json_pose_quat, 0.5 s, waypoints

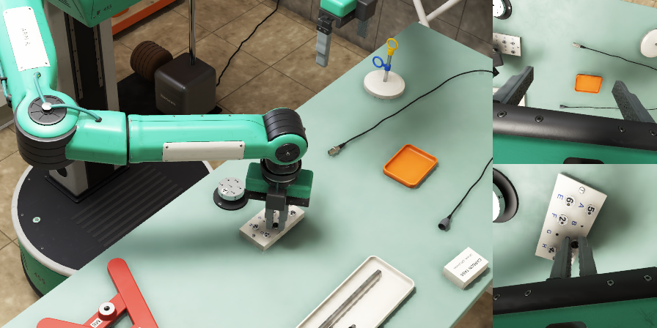R 675 -168 35, 1 -1 -100, 84 54 1, 11. L 611 71 270, 0 0 -100, 0 100 0, 110. Camera 1256 -955 1150, -45 54 -71, 74 67 4
{"right": {"position": [0.675, -0.168, 0.035], "rotation": [0.008, 0.481, 0.877, 0.000], "gripper": 0.011}, "left": {"position": [0.611, 0.071, 0.270], "rotation": [0.001, 0.000, -1.000, -0.001], "gripper": 0.110}}

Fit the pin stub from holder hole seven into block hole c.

{"right": {"position": [0.676, -0.168, 0.031], "rotation": [0.007, 0.482, 0.876, -0.003], "gripper": 0.000}, "left": {"position": [0.611, 0.070, 0.271]}}
